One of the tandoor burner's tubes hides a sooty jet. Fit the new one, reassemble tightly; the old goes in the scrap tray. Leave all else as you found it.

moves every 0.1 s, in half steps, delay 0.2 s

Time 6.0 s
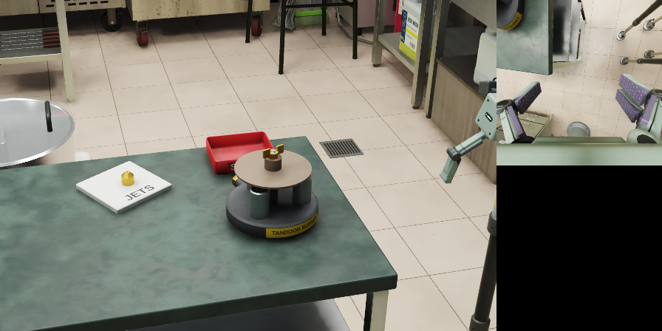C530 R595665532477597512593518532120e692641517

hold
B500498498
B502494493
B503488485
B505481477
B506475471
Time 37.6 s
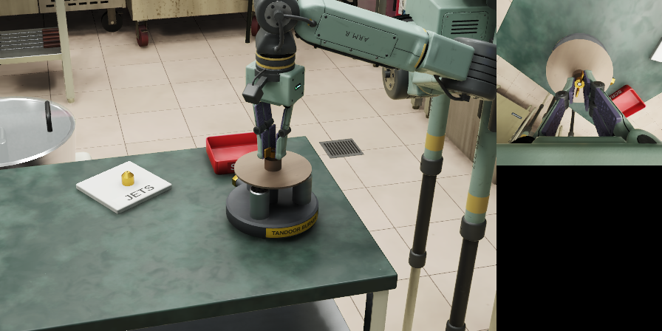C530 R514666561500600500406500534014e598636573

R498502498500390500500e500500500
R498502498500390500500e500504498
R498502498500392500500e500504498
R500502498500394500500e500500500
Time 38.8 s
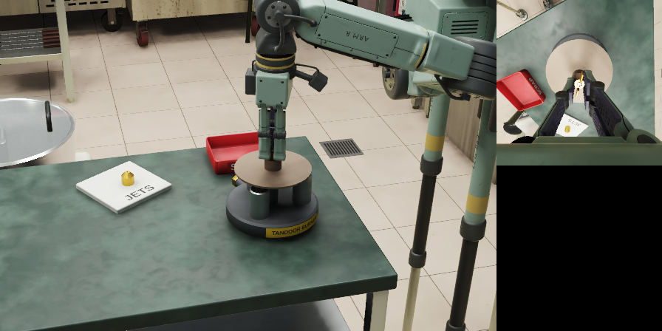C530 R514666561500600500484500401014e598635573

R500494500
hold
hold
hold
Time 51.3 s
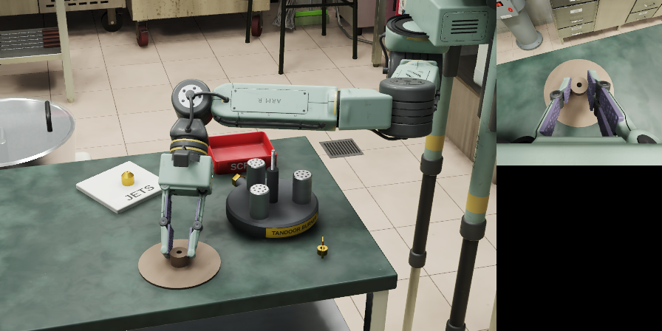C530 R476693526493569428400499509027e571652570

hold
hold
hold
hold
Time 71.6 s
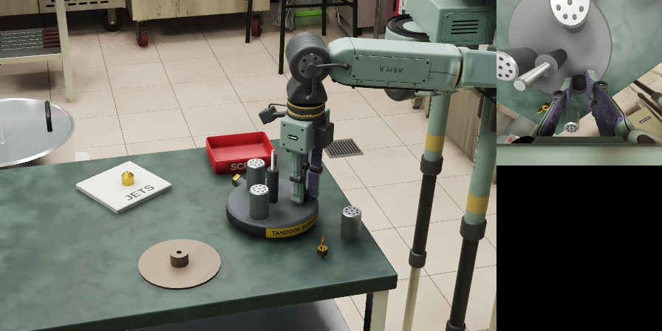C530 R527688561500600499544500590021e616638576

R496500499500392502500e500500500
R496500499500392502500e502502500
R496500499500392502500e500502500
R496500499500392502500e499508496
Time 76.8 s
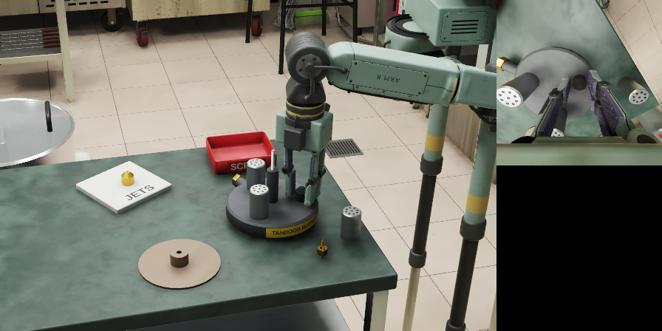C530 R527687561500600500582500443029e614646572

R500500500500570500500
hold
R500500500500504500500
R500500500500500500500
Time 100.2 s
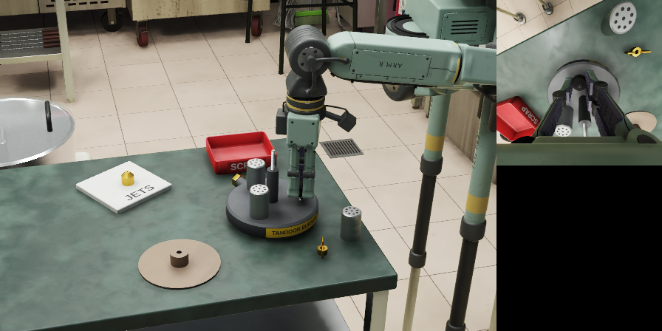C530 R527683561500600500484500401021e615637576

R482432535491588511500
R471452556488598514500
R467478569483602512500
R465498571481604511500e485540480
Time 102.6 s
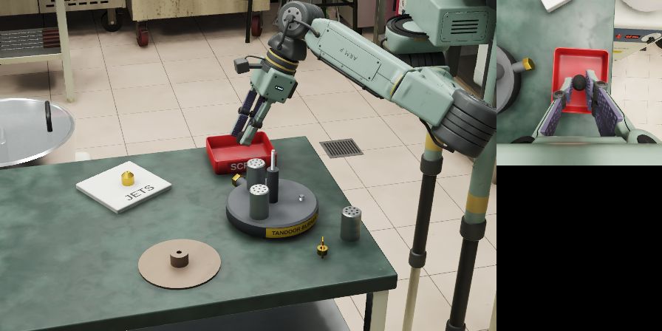C530 R502687612458590488473500596021e597658567

R502522500
R500512500
hold
hold
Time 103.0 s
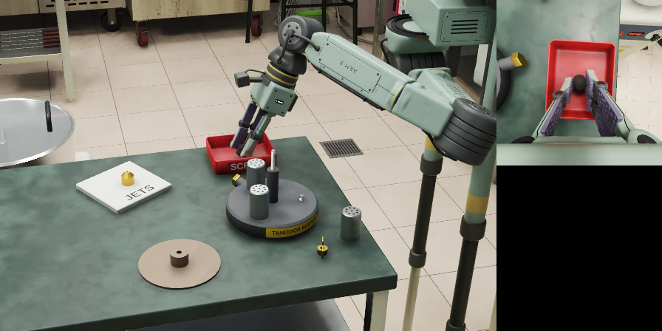C530 R503693612458590488472500596021e598662566

R500500500500500500527
hold
hold
hold
hold
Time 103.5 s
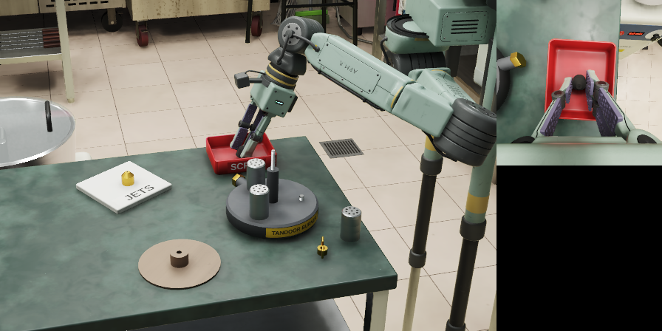C530 R502693612458590488472500596026e598662566

hold
hold
hold
hold
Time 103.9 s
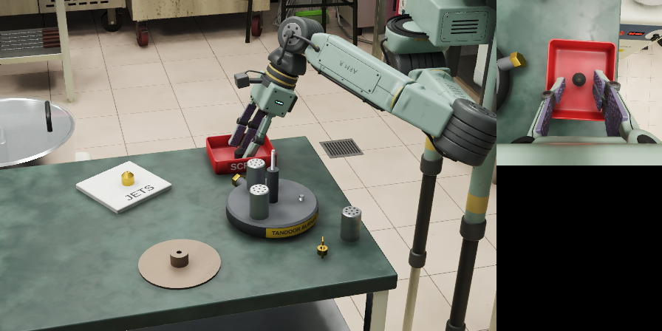C530 R502694612458590488472500596048e598662566

hold
R500480500
R498460498
R487450494504494497500
R474456485507486495500
R452472476511478492500
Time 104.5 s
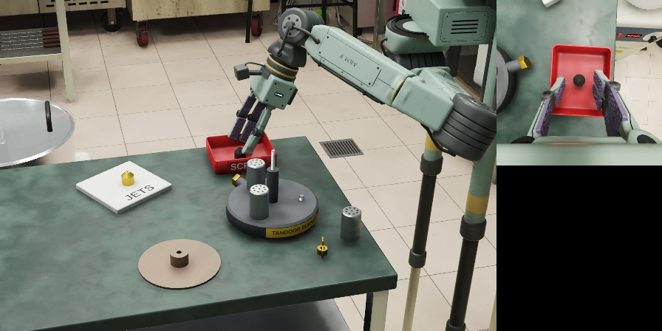C530 R502688612458590488472500596048e597659566

R435488468515472492500
R431498467517468490500
R435500468515466490500
R440500470515464490500e435488511
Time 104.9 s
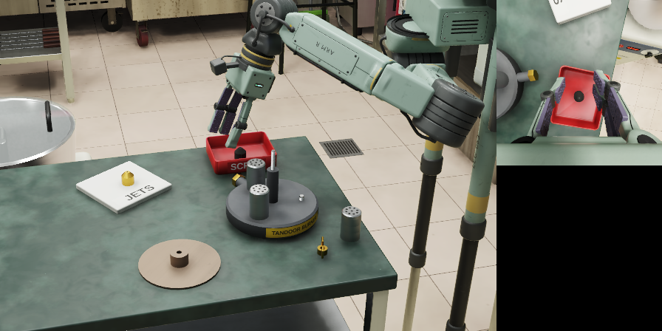C530 R491683606465593490456493590048e588653567

R440500470515464488500
R444502471513466488500
R442500471511466489500
R444502471509466489500
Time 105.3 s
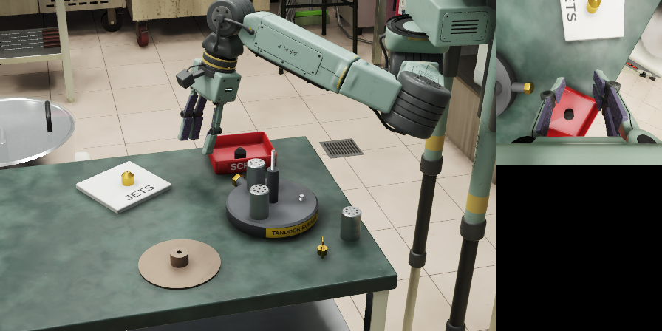C530 R478683600476597493434489575048e575650569

R442502471509464489500
R444500471509464489500
R440500470509464489500
R433502466506466487500
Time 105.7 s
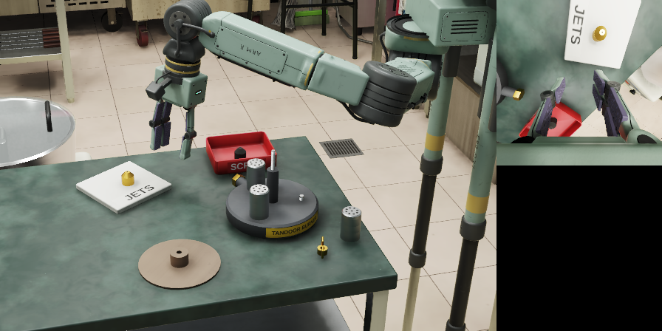C530 R467683594487599496417491555048e561648574

R431502465504466487500
R435500466503470490500
R442500471501476492500
R463502483499486496500
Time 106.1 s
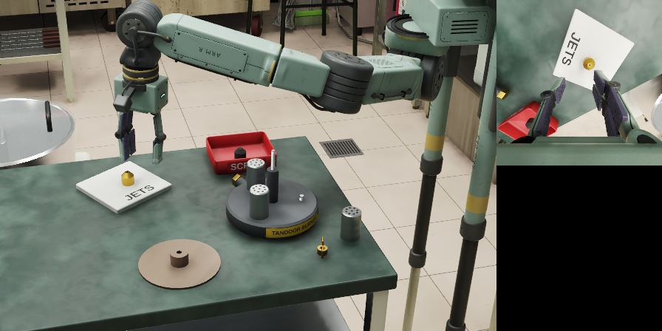C530 R453683587497600500405498532048e544646583

hold
hold
hold
R504522499
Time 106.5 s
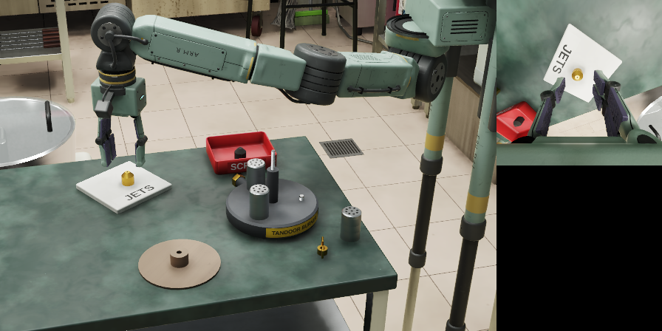C530 R446683584500600500403500524048e533646591

R506544497
R506550497
R502536500
R500520500
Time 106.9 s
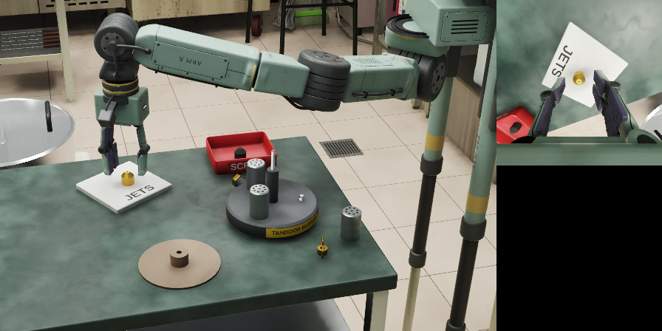C530 R447689584500600500403500524048e535648589

hold
hold
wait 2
R500500500500500500460
R500500500500500500460
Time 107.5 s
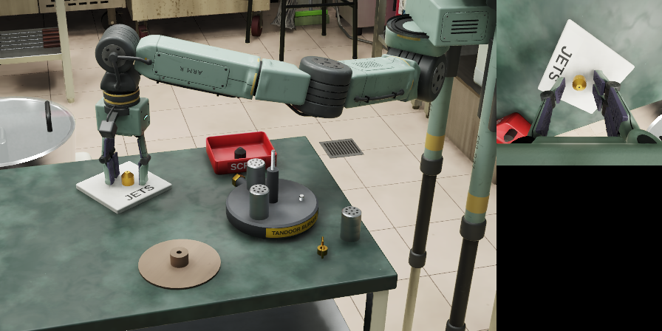C530 R447693584500600500403500524048e536650587

R500500500500500500460
R500500500500500500460
R500500500500500500463
hold
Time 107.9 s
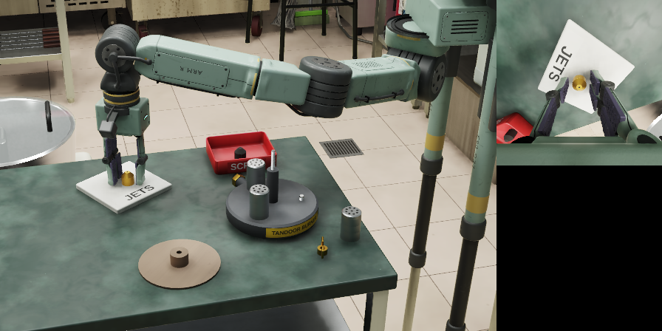C530 R447693584500600500403500524032e536650587

hold
hold
hold
hold
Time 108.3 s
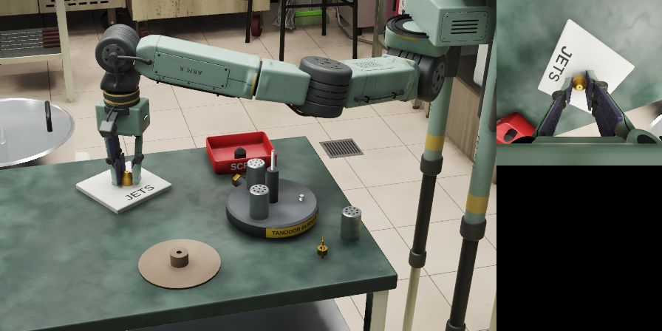C530 R447693584500600500403500524022e536650587

hold
hold
R504478499500498500500
R512456496500494500500
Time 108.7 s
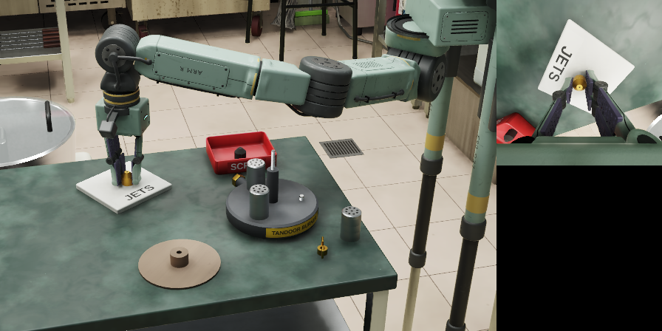C530 R447693584500600500403500524021e536650587

R541442489500484500500
R572446480500472500500
R589454474502464500500
R593460474502462498500e581486459
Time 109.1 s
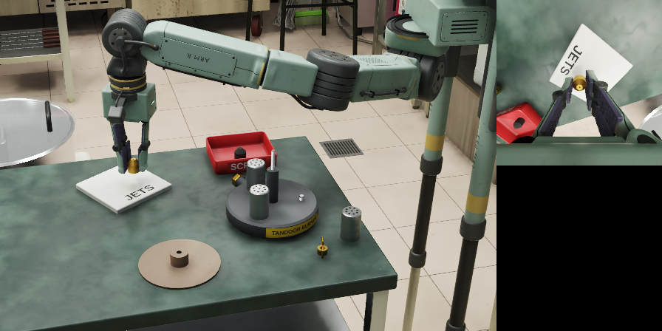C530 R453684582500600499401500516021e539647587

R591464474502460498500e580486465
R586468477502460498500
R582470477502460498500
R580470479502460498500
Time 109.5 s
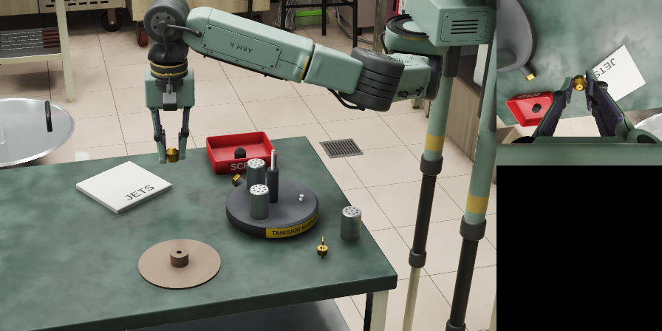C530 R471676577499600499401499488021e556642578

R578470480500460498500
R578468478500460500500
R576470478502460500500
R578470478502460500500
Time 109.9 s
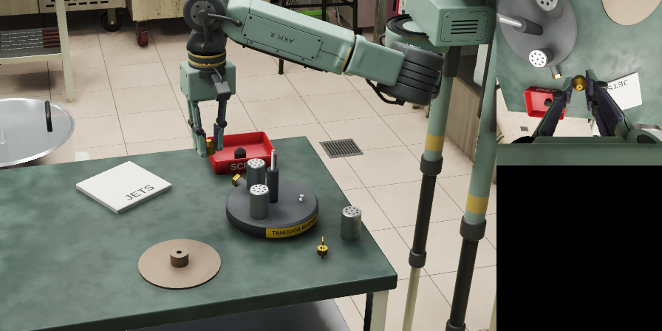C530 R488669572500600499408500461021e572638574

R578470480500460498500e564492498
R580468479500462498500e562498498
R582472477502462498500e562506498
R585478475502462498500e567506501
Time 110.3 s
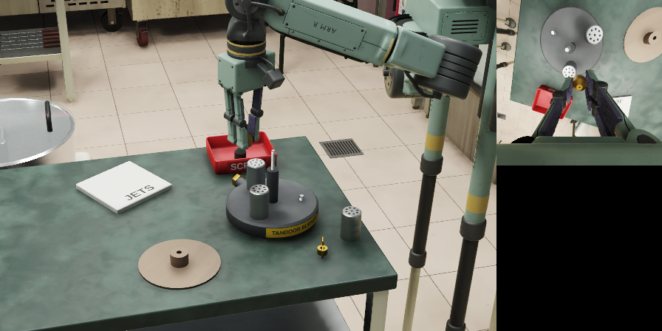C530 R504663568500600499423499436021e587635573

R585506475500460500500e582502507
R578536478500462500500e586504511
R553558485502470498500
R523564493502478498500
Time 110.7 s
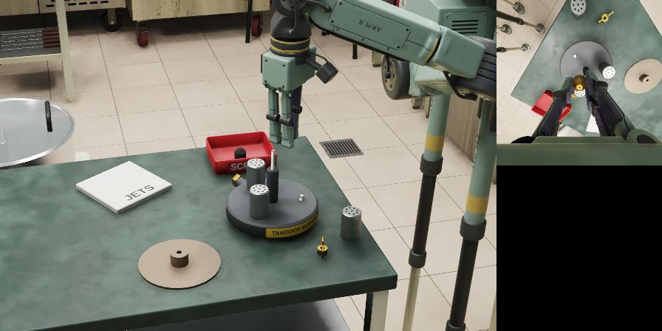C530 R522661563500600499444499417021e602636574

R504542499500488500500
hold
hold
hold
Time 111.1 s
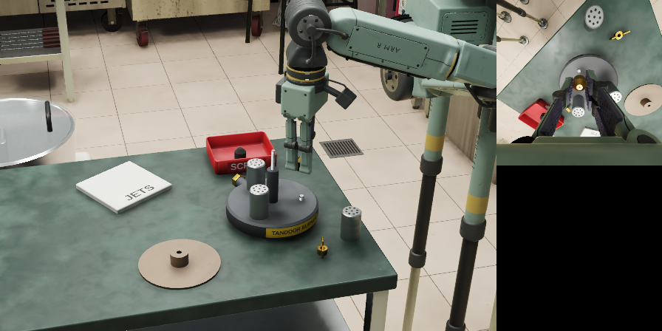C530 R527672561500600500456500410021e611639574

R500522500e506496503
R502544500e513494506
R502554500e515502504
R500550500
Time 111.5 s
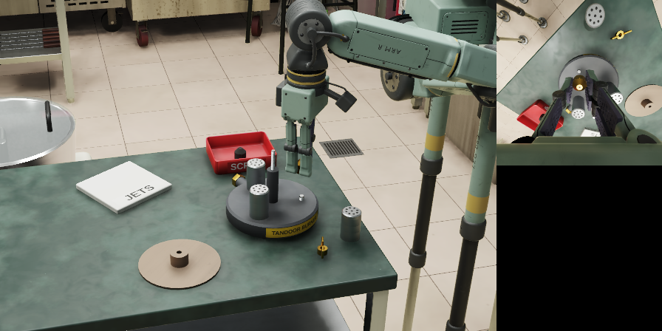C530 R527675561500600500456500410021e612639574

R500540500
R500526500
R500518500
R500516500
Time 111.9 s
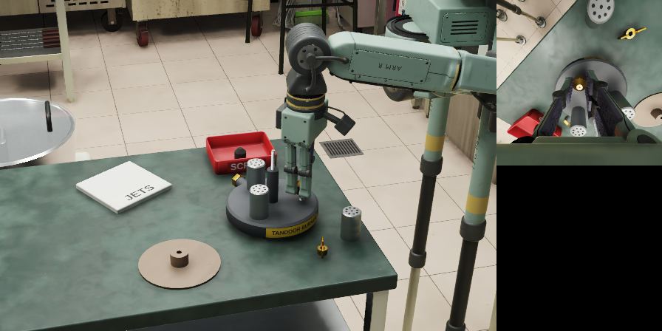C530 R527684561500600500456500410021e615641574

R500512500
hold
hold
R500504498500520500500
R500504498500542500500
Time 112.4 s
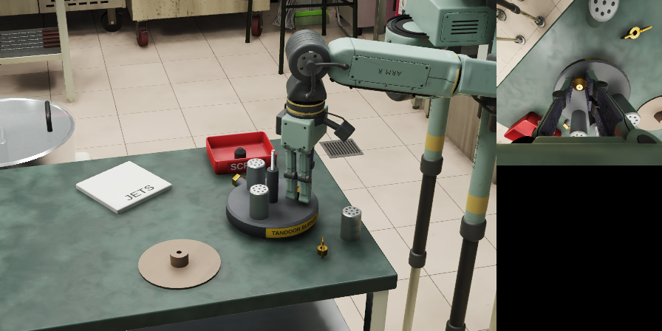C530 R527687562500600500456500410021e615642574

R500504498500570500500
R500504498500594500500
R500504498500606500500e500506498
R500504498500608500500
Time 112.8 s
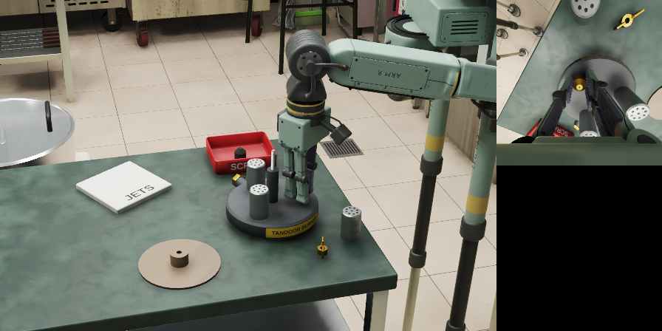C530 R527687562500600500426500432021e614646572

R500504498500610500500e502500500
R500504498500608500500e500498500
R500504498500608500500e502502500
R500504498500608500500e502496502
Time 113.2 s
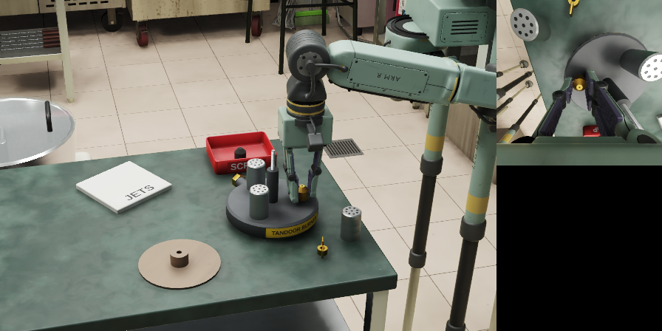C530 R527687562500600500400500494021e614646572

R500504498500610500500
R500504500500608500500e502502500
R500504500500608500500e502500502
R500504500500610500500
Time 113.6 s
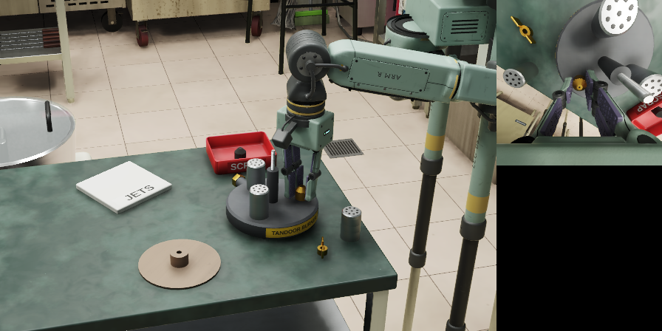C530 R527687561500600500431500572021e614646572

R500504500500610500500e500500500
R500504500500608500500e500498500
R500504500500608500500e502506498
R500504500500610500500e500500500
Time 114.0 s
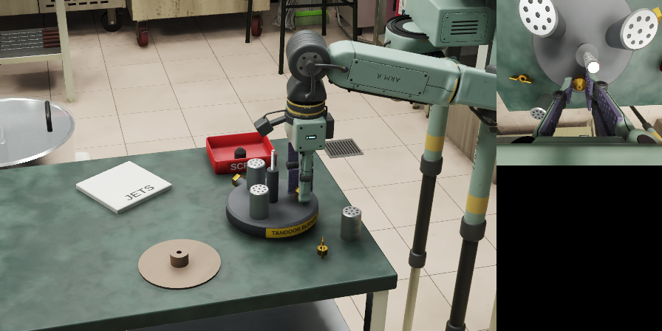C530 R527687561500600500492500600021e614646572

R500504500500610500500
R500504500500608500500e503494504
R500504500500610500500e502498502
R500504500500610500500e500504498
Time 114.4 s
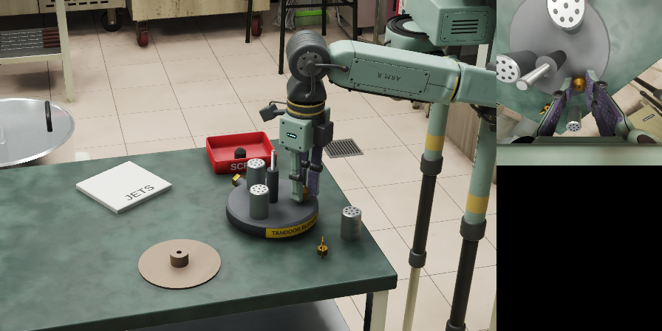C530 R527687561500600500564500577021e614646572

R500504500500610500500e502500500
R500504500500608500500
R500504500500610500500e500502500
R502502500500610500500e502496502
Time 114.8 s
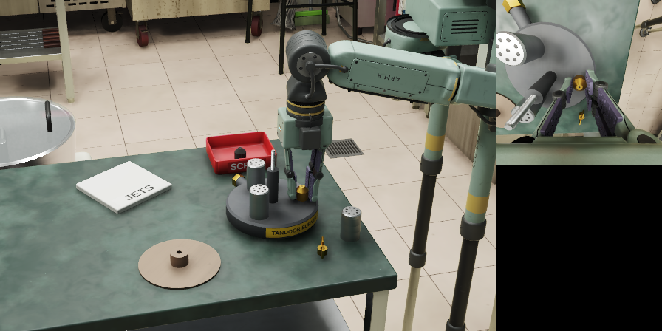C530 R527687561500600500600500509021e614646572

R502502500500610500500
R502502500500606500500
R500500500500608500500e500502500
R500500498500602500500e498492502
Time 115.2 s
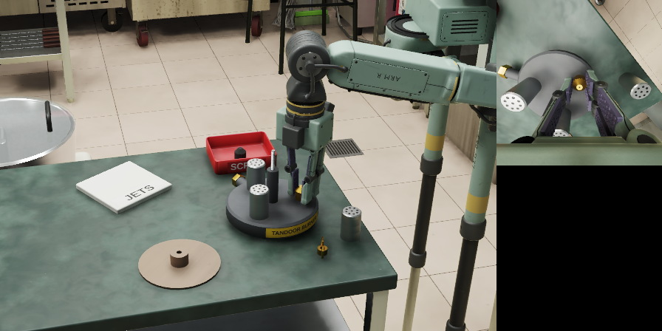C530 R527687562500600500577500436021e614647572

R500500498500564500500
R500500498500526500500
hold
hold
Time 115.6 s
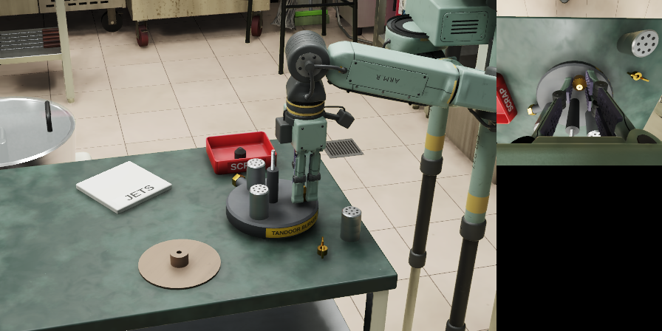C530 R527687562500600500522500402021e614648572

R500500498500498500510
R500500498500498500508
hold
hold
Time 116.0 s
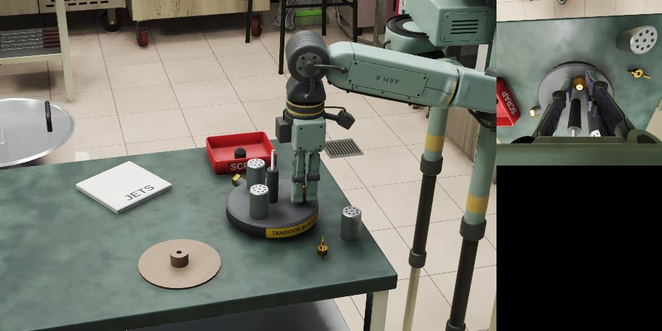C530 R527687562500600500519500402022e614648572

hold
hold
hold
R500500500500456500500
R500500500500410500500
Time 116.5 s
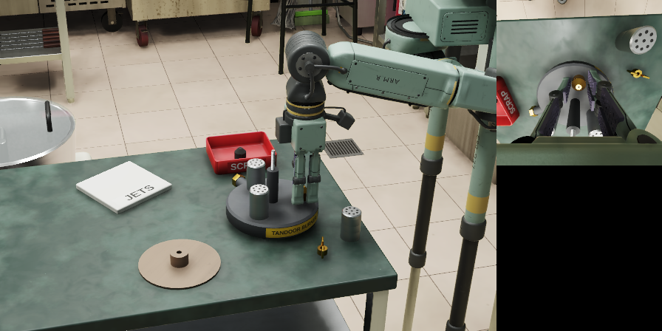C530 R527687561500600500520500402029e614648572

R502500500500388500500e508462515
R500498500500388500500
R500500500500388500500
R500500500500388500500e503480510
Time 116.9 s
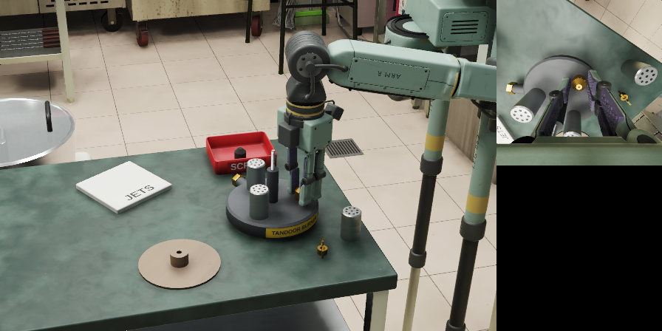C530 R527687561500600500572500431029e615643573

R500500500500390500500e503492504
R500498500500388500500e503492504
R500500500500386500500e502500500
R500500500500386500500e502498502
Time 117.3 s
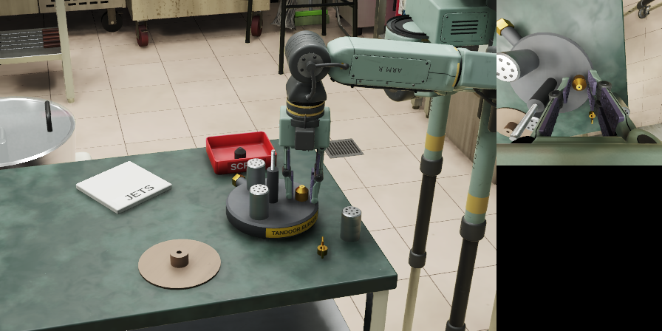C530 R527687561500600500600500504029e615639575

R500500500500386500500e502506498
R500500500500390500500e502502500
R500502500500388500500e502508498
R500500500500390500500
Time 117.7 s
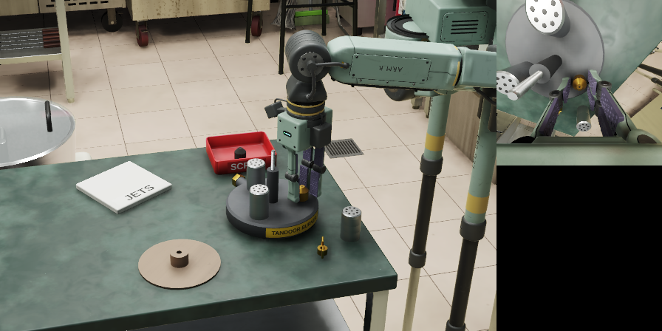C530 R527687561500600500565500576029e615638576

R500500500500388500500e500500500
R500498500500386500500e500498500
R500500500500388500500e499510496
R500500500500388500500e500500500
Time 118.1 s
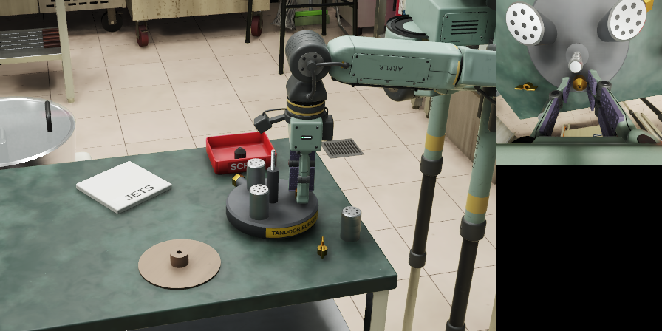C530 R527687561500600500490500599029e616638576

R500500500500388500500e500500500
R500500500500390500500e500496502
R500500500500388500500e500504498
R500500500500388500500e500502498
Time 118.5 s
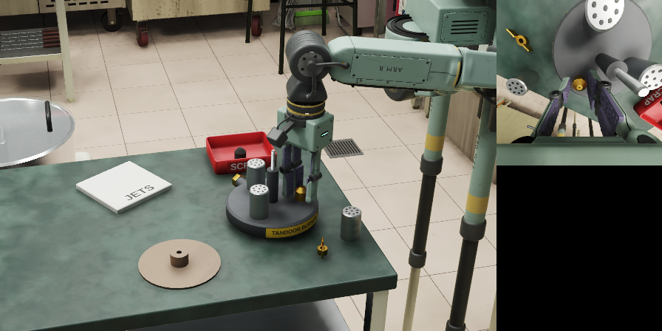C530 R527687561500600500421500561029e616638576

R500500500500388500500e498494502
R500500500500396500500e498502498
R500500500500432500500
hold
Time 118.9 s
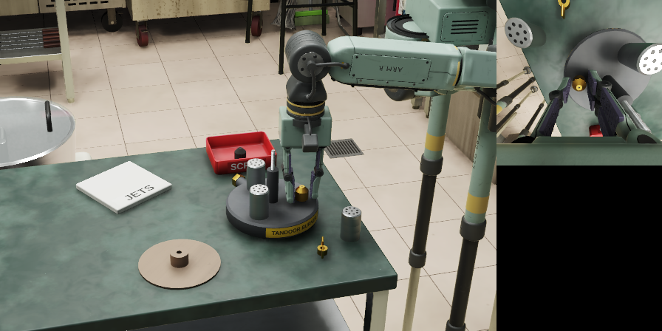C530 R527687561500600500401500485029e616638576

hold
R500500500500500500500
hold
R500500500500500500471
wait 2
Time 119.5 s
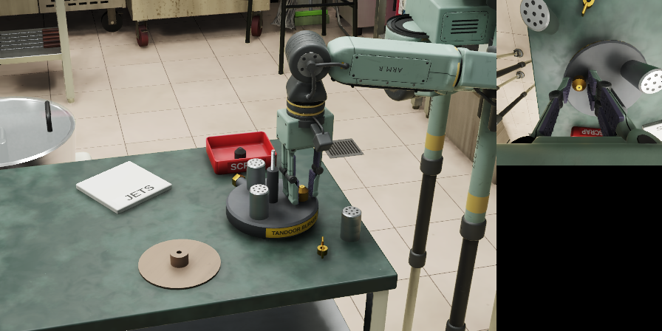C530 R527687561500600500406500466029e616638575

hold
hold
hold
hold
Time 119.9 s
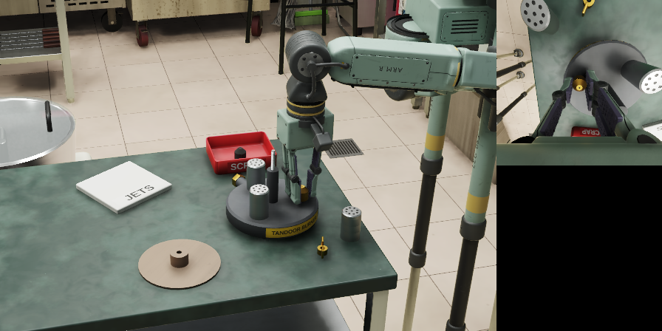C530 R527687561500600500406500466022e616638575

hold
hold
hold
R500500500500544500500
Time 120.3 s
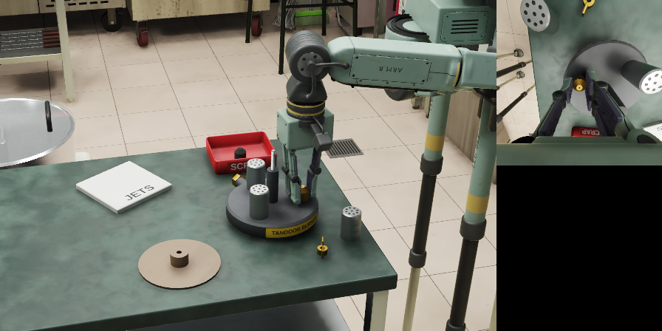C530 R527687561500600500406500466021e616638575

R500500500500590500500
R500500500500612500500
R500500500500610500500
R500500500500610500500e495514495
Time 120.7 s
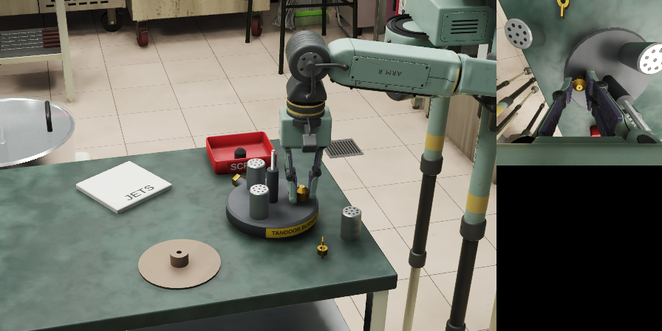C530 R527687561500600500400500507021e615641574

R500500500500612500500
R500500500500612500500e502498502
R500500500500610500500e500494502
R500500500500612500500
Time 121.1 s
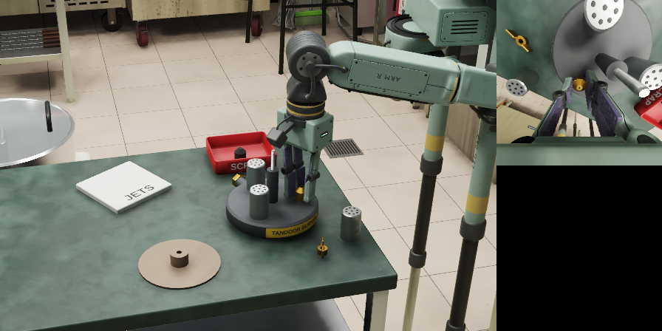C530 R527687561500600500435500576021e615646572

R500500500500612500500e500500500
R500500500500610500500e502496502
R500500500500612500500e500494502
R500500500500612500500e502498502
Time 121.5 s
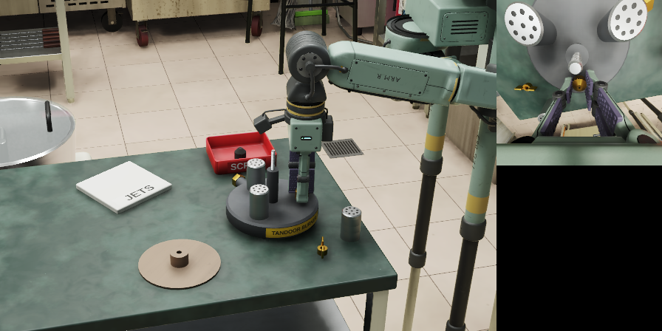C530 R527687561500600500510500600021e614646572

R500500500500612500500
R502500500500610500500e500500500
R502500500500612500500e500498500
R502500500500612500500e502494502
